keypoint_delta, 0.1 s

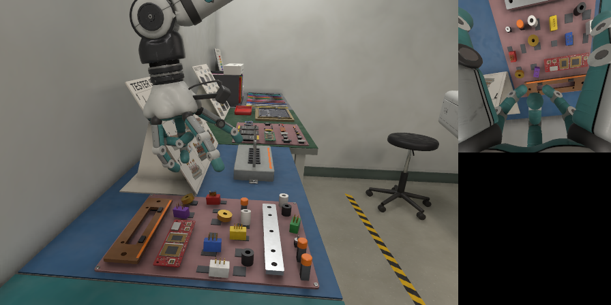R -85 197 524, 15 99 0, -92 14 -37, 92, tips 0 -118 127, 110 -36 130, 13 19 147, 13 -17 93, -21 -7 147. Camera 322, 1 32 95, 100 -2 0

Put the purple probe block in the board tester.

R499501501504500501496500497t500500500i501500499m500500500r500500500l500500500
